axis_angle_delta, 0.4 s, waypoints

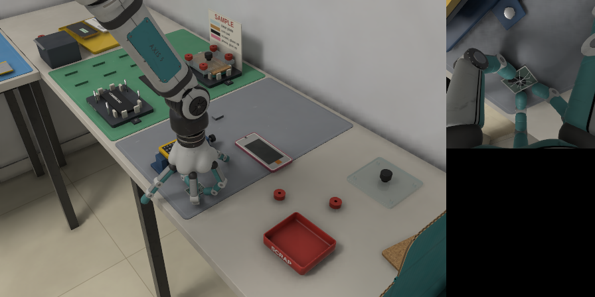R 534 229 1, 0 0 -100, 42 -91 0, 33, tips 0 -24 134, 113 -37 129, 14 21 134, -14 21 134, -113 -36 129. Camera 464 -505 706, 14 77 -62, 98 -21 -3

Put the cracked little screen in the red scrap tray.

position: 0.0 0.0 -0.1; gripper: 1.8; thumb: 0.0 0.4 -0.4; index: -0.6 0.2 0.5; middle: -0.2 -0.5 -0.4; ring: 0.2 -0.5 -0.4; little: 0.6 0.2 0.5
